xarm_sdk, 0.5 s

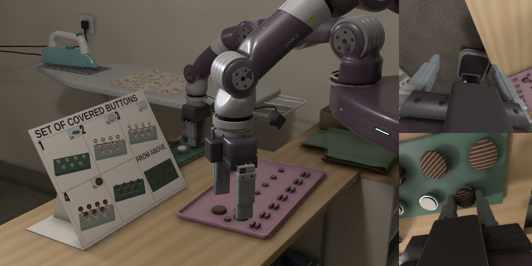R 305 -682 824, 0 -1 -100, -82 -57 1, 37. L 535 191 1039, 0 0 -100, 0 -100 0, 94. Base. Camera 910 1104 1503, -31 -89 -33, -95 33 0
right.set_servo_cartesian([305.4, -682.0, 823.8, 179.7, -0.2, -55.1])
right.set_gripper_position(337)
left.set_servo_cartesian([535.0, 190.7, 1039.4, -180.0, 0.1, 0.0])
left.set_gripper_position(850)
base.move(0.0, 0.0, 0.0)

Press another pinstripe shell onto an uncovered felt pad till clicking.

right.set_servo_cartesian([305.7, -681.9, 819.6, 179.7, -0.2, -55.1])
right.set_gripper_position(247)
left.set_servo_cartesian([535.2, 190.3, 1039.5, -180.0, 0.1, 0.0])
